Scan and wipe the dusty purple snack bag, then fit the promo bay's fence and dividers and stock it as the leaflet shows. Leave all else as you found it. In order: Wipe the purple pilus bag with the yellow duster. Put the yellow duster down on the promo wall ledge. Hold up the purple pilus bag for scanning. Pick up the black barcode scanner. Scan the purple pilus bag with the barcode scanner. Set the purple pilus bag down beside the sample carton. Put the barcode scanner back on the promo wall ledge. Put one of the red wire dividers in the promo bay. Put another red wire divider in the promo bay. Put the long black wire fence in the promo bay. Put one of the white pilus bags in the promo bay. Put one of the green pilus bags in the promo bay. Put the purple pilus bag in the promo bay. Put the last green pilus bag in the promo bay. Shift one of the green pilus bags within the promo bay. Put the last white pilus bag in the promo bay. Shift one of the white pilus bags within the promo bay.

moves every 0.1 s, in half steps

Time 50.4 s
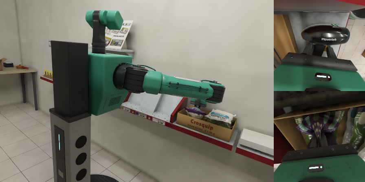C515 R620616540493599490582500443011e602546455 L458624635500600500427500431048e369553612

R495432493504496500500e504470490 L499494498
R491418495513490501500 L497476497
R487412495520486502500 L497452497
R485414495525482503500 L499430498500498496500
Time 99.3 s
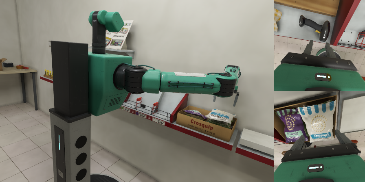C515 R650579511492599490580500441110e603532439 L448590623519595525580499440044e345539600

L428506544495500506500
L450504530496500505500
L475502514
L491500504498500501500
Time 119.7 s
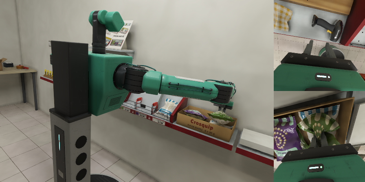C515 R651607514493599491579500439012e603542442 L437591630516597521580500440044e338537595

R491448492500500500494
R495468494500500500494
R496484495500500500495
hold
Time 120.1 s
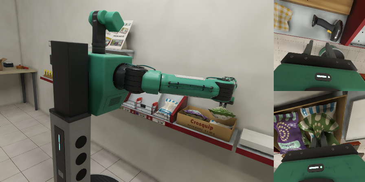C515 R650598513493599491579500439011e603539439 L437591630516597521580500440044e338537595

hold
hold
hold
hold
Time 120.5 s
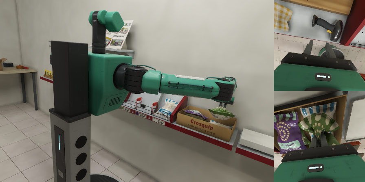C515 R650598513493599491579500439011e603539439 L437591630516597521580500440044e338537595

hold
hold
R487476500502500499500
R474452502506500495500
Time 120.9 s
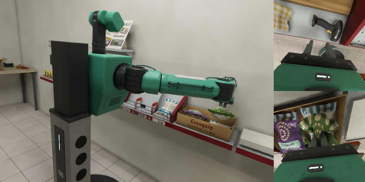C515 R649597513493599491579500439011e603539439 L437591630516597521580500440044e338537595

R455428506511500492500
R438420514513500490500
R424432532516500491500
R414454549516500491500e498488491
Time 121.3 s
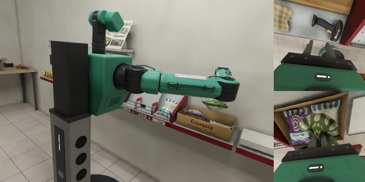C515 R638583516501600500579500439011e602535430 L437591630516597521580500440044e338537595

R409474563513500490500e502494509
R409488568513500490500e503498520
R410494570514500492500e503498528
R409494568516500491500
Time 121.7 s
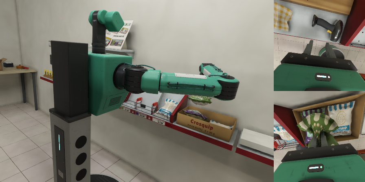C515 R621580529508599509579499439011e603534433 L437591630516597521580500440044e338537595

R409492568516500491500
R410494567513498490500
R412494569513498490500
R410494570516500491500e501500562
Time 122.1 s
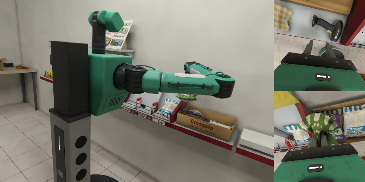C515 R602579543515597518580499439011e603535443 L437591630516597521580500440044e338537595

R410494570516500491500e499498566
R410494567514500489500e497498572
R410494567513500490500e493500580
R410492567514500492500e488496584
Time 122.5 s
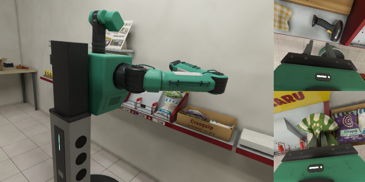C515 R581578561523593530579500439011e602534458 L437591630516597521580500440044e338537595

R410494567516498491500
R411492569514498489500
R410492567514500489500
R412492566514500489500e466498595
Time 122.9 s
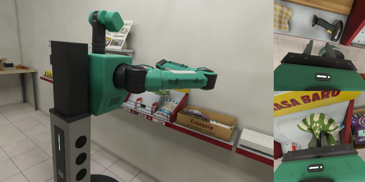C515 R564577574529588538580500440011e598534477 L437591630516597521580500440044e338537595

R412494566514500489500e461494594
R410492567514500489500e451496599
R412492566514500492500e446502595
R412492566514498492500e441502592
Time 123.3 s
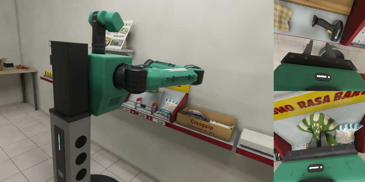C515 R542575591536580547580500439011e588533498 L437591630516597521580500440044e338537595

R412492566514498489500e436498588 Le504502502
R412492563514500489500e431500584
R411492564514500489500e424502582
R412494566516500491500e419498575
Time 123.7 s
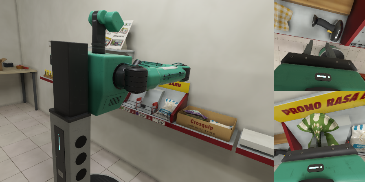C515 R523574605542572555580499440011e573533516 L437591630516597521580500440044e338537595

R415498563517500490500e417500569 Le504502502
R422504559516498488500e420510563
R444522545513498490500e438516544 Le505490504
R471552524509500496500e461532524 Le501508502
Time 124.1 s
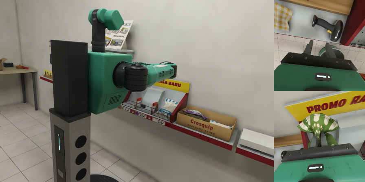C515 R507576618547563562580500440011e556534529 L437591630516597521580500440044e338536595

R495576514505500496500e484544509
R506586508503500498500e490550503 Le503500500
R511586504503500498500e493554500
R511572504e494540499
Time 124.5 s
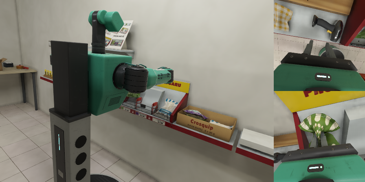C515 R507593621549560564580500440011e553543531 L437591630516597521580500440044e338537595

R511566502e496538498
R510548503503500500500e496528498
R506526501
hold
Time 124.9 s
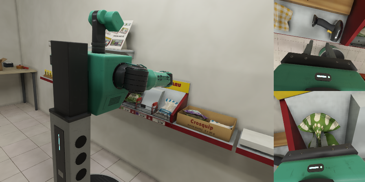C515 R509604622549559565580500440011e553549530 L437591630516597521580500440044e338537595

hold
hold
hold
R503500498500500500540
R503500498500500500540
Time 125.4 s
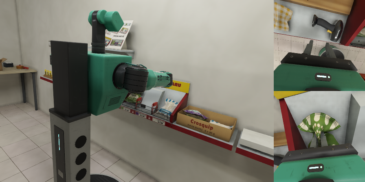C515 R509604622548559565580500440011e553549530 L437591630516597521580500440044e338538595

R502498499500500500540
R500498500500500500540
R499496498502500499540
R500498497502500499537
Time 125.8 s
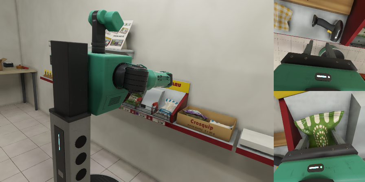C515 R509605622549559565580500440092e553549530 L437591630516597521580500440044e338538595

hold
hold
hold
hold
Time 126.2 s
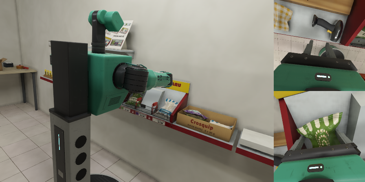C515 R509605622549559565580500440110e553549530 L437591630516597521580500440044e338538595

R498494494
R490484483
R481472472
R474466462
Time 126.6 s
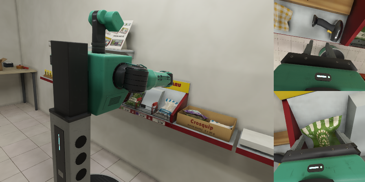C515 R507603620549558565580500440110e553548530 L437591630516597521580500440044e338538595

R472462456498500501500e500482503
R476452451494500505500e509474498
R482444449487500510500e514472495
R490448453486500511500e518476491
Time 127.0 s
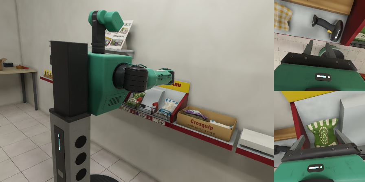C515 R502594611547562563580500440110e556543529 L437591630516597521580500440044e338538595

R495456464487500510500e512480493
R499474478489500506500
hold
hold
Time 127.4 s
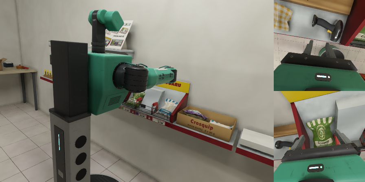C515 R501587605543570558580500440110e558540528 L437591630516597521580500440044e338537595

hold
hold
hold
R501496494
hold
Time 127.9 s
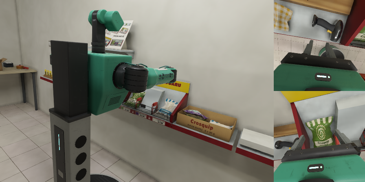C515 R501587605543570557580499440110e558540528 L437591630516597521580500440044e338537595

R502498496
hold
hold
hold
R517492482498500504500
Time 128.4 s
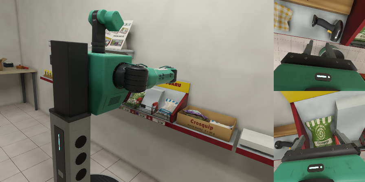C515 R501587605543570557580499440110e558540528 L437591630516597521580500440044e338537595

R538484467495500506500
R560478450489500508500e561488454
R574478439486500511500e573484441
R584480435484500512500 Le502498503
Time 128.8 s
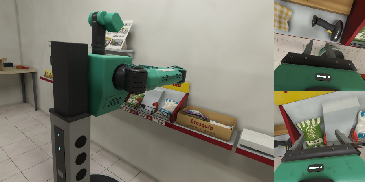C515 R512583596539576552580500440110e570538518 L437591630516596521580500440044e338539595

R589486436482500513500
R590490437482502513500
R589502439481502512500
R593500441483500510500
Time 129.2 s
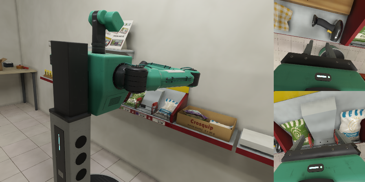C515 R534582581531586540580500440110e586538501 L437591630516597521580500440044e338537595

R593500441484500512500
R592500439482500513500
R593500441482500513500e538496414
R591500442484500512500
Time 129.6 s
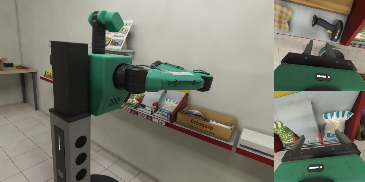C515 R554582569522593529580500440110e596538481 L437591630516597521580500440044e338537595

R590500440484500512500
R590500440484502512500
R591502442483502510500
R593500441483500510500e512494436
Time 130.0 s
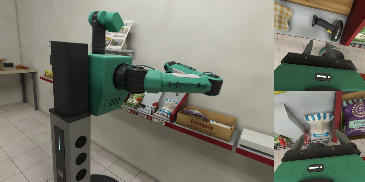C515 R573582557513598518580500440110e601539464 L437591630516597521580500440044e338538595

R590500440482500513500e510490437
R590498440484500512500
R590500443484500512500
R591504445483500510500
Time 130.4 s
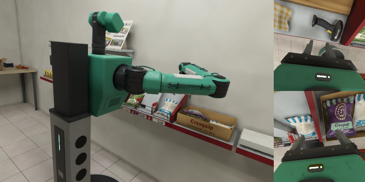C515 R592583545504600506580501440110e603537451 L437591630516597521580500440044e338538595

R592512449483500510500
R595520457481502512500
R590528467484502512500e499504506
R572526476487500510500e500498513
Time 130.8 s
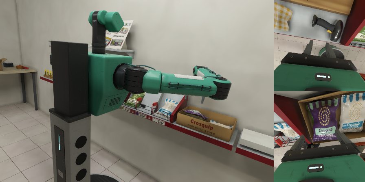C515 R612587537494600494580501440110e603539448 L437591630516597521580500440044e338537595

R551520484491500504500e499502516
R524512492496500501500e500506513
R506502498
hold
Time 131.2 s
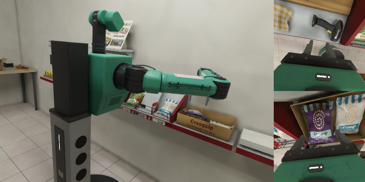C515 R617590535493599491580500440110e603539449 L437591630516597521580500440044e338537595

hold
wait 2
R497498500
hold
R497498500
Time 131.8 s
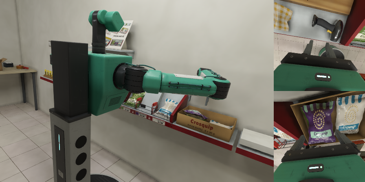C515 R617590536493599491580500440110e603539449 L437591630516597521580500440044e338537595

hold
hold
hold
R504518502500502500500
R509538506498504501500
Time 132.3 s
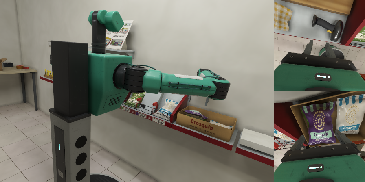C515 R617591536493599491580500440110e603539450 L437591630516597521580500440044e338537595

R517562510498506501500
R520576513500508500500
R516574511500508500500
R510562507
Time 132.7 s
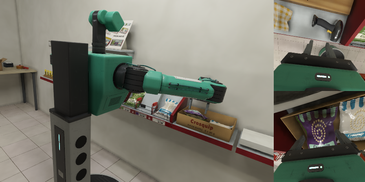C515 R621608539491599490576500435110e602546454 L437591630516597521580500440044e338537595

R504554502502502499500
R502550499e497518510
R502544499e497512510
R500534500
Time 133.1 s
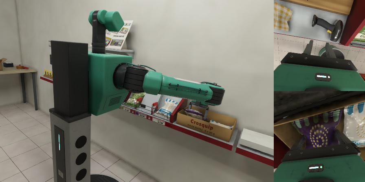C515 R621618539492599490576500435110e602549455 L437591630516597521580500440044e338537595

R499522498
hold
hold
R499504496500500500490
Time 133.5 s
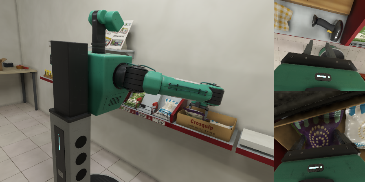C515 R621619539492599491576500435106e602550456 L437591630516597521580500440044e338537595

R499504496500500500490
R500504497500500500490
R499504498500500500490
R498504497500500500490
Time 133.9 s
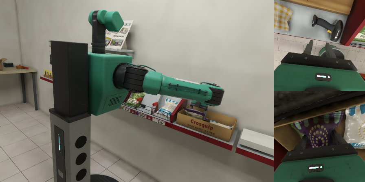C515 R621619539492599491576500435091e602550456 L437591630516597521580500440044e338537595

R499504496500500500490
R499504496500500500490
R499504498500500500490
R499504498500500500490
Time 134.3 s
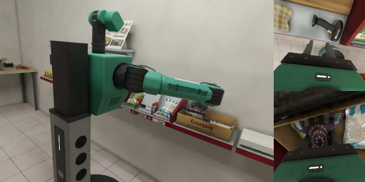C515 R621619539492599491576500435073e602550455 L437591630516597521580500440044e338537595

R499504496500500500490
R499504496500500500490
R499504496500500500490
R498504497500500500490
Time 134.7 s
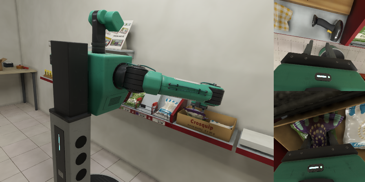C515 R621619539492599491576500435051e602550455 L437591630516597521580500440044e338537595

R499504496500500500490
R499506496498500501490
R499506496498502501490
R500506497500502500490
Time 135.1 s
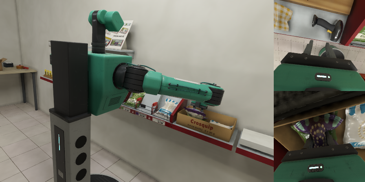C515 R621619539492599490576500435038e602550456 L437591630516597521580500440044e338537595

R500506497500500500490
R499506496500500500490
R499506496500500500490
R499506496500500500490
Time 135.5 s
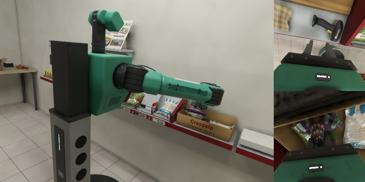C515 R621619540492599491576500435026e602550456 L437591630516597521580500440044e338537595

R499506496500500500490
R499506496500500500490
R499506496500500500490
R499504496500500500490
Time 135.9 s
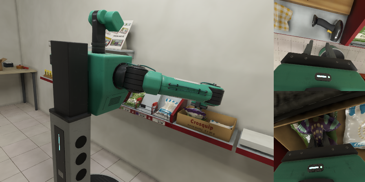C515 R621619540492599491576500435019e602550456 L437591630516597521580500440044e338537595

R498490494500500500490
R497474492500500500491
R497458492500500500491
R496444491500500500492
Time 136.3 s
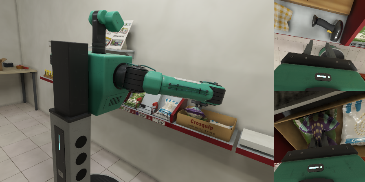C515 R621614539492599491576500435015e602548454 L437591630516597521580500440044e338537595

R496436491500500500492
R493434490500500500493
R493444490500500500494e503476498
R493458490498500501494e502480499
